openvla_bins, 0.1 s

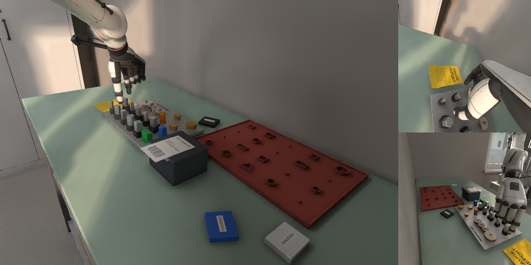R -285 -149 935, -5 88 47, 5 -46 88, 52, tips 21 16 177, 21 117 178, 9 62 105, -14 57 94, -31 56 85. Base. Camera 394, 3 -89 -46

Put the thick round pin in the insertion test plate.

120 118 119 128 128 128 97 128 128 128 128 128 128 128 128 128 128 128 128 128 128 128 128 128 128
